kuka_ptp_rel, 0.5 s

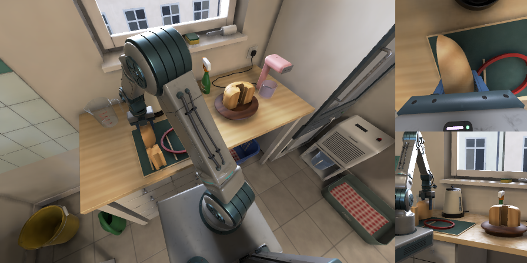R joints -23 30 -2 106 1 43 22, 519 185 101, 1 0 -100, -1 -100 0, 50. Torso joints 573. Base. Head -22 53. Camera -7 123 696, 56 -23 -80, -37 -93 0

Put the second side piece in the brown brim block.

PTP_REL {A1 5.37, A2 -9.93, A3 -6.00, A4 10.41, A5 2.64, A6 0.08, A7 6.29}
GRIP(40.0)
